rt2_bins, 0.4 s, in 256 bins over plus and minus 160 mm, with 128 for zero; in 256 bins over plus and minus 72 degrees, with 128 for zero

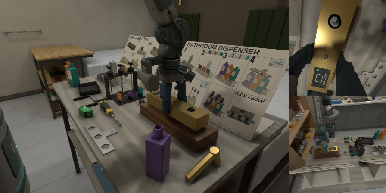R 597 -99 77, -1 0 -100, -99 11 1, 60. Camera 195 -447 357, 60 69 -40, 75 -66 -2

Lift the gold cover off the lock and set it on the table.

0 128 128 162 128 128 128 113
